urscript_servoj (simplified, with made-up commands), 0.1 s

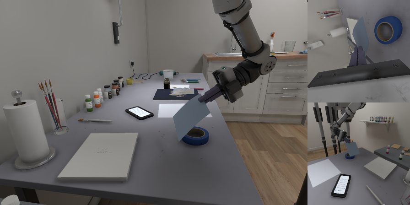R joints 20 117 124 143 119 105 -72, 498 -277 149, 87 -1 -50, -50 1 -87, 1. Torso joints 563. Camera 748 239 343, -15 -93 -33, -98 17 -4
servoj([0.3537, 2.0438, 2.1569, 2.4894, 2.0830, 1.8405, -1.2612])
rq_move(252)
set_torso([0.563])

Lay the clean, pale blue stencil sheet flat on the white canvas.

servoj([0.2014, 2.0275, 2.1448, 2.4539, 2.2166, 1.8010, -1.1247])
rq_move(254)
set_torso([0.562])
